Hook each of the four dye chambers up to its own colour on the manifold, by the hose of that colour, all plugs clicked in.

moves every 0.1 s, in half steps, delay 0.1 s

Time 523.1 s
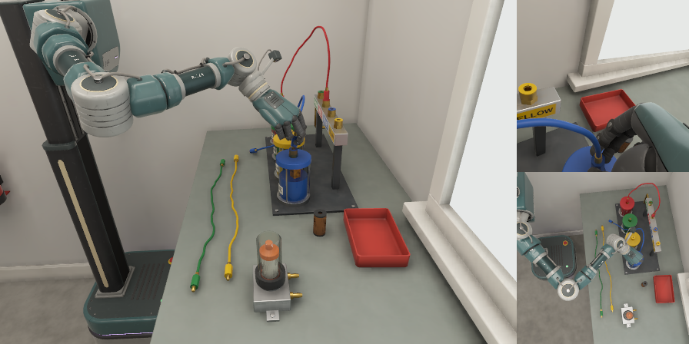C529 R518591454527594521565499424010t516533624i523558625m506558625r490540561l479540554e423548411

R490502497507500493500t501521493i499490497m499489495l500500498
R487504495507500491500t501521492r500501497
R490508497t501522491i498489496m500488494l500501498
R494514503t502524490i497488495m499486493r500501498
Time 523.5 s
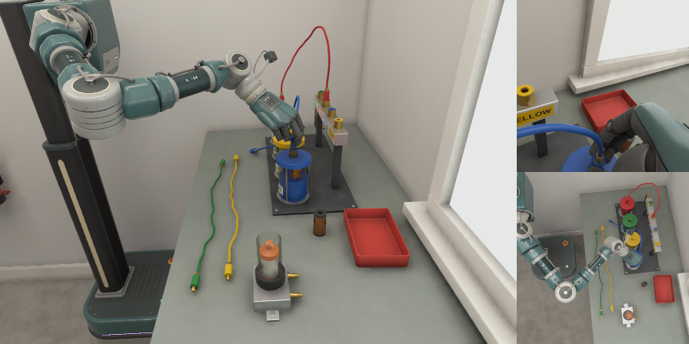C529 R517591453531592525565499424009t516534624i524557625m506558625r490541558l479540552e420548408

R494518505m499486493
R494524505500500502500t501523491r500501499l500501500
R492530505r499502499l500501500e498500498
R492534505e498504500
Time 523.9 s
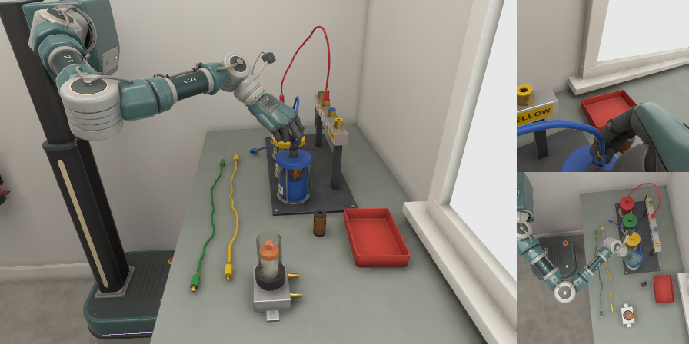C529 R516592453532591525565498424008t517535624i524558625m506559625r490542556l478541551e419549408

R493538507t501523491m500487494e498510502
R493540507
hold
hold
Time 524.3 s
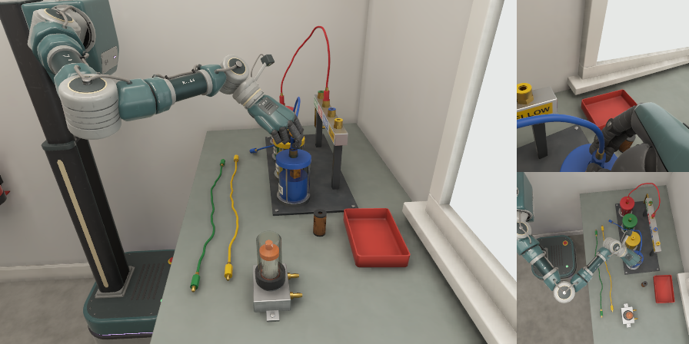C529 R516594453533591525565498424008t518536623i525559625m507560626r489543556l478542551e419548408

R495530507
hold
R495526507
R496512504
R498496502
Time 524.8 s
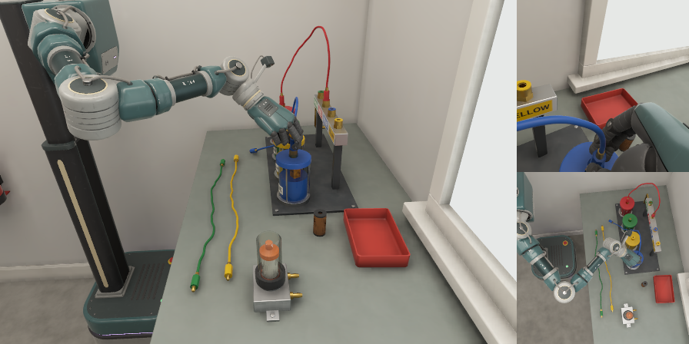C529 R516594453533591525565498424008t518536623i525559626m507560626r489543556l478542551e419549408

R498492502
hold
R496498502t500516495i498491497m499489496
R496502502t500512496i498493498m499492497
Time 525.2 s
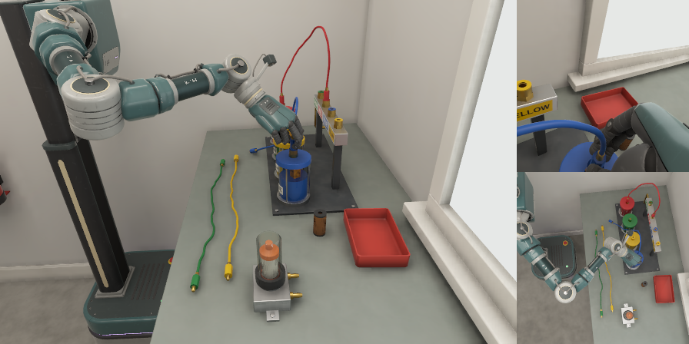C529 R516593453531592525565499424008t517536623i524558625m507560626r489543556l478542551e419548408

Rt500504499i499498499m500497499
Rt500499500i500500499m500501500
Ri500501500
Rt500498500i500501500m500502500
Rt500498500i500502500m500503500
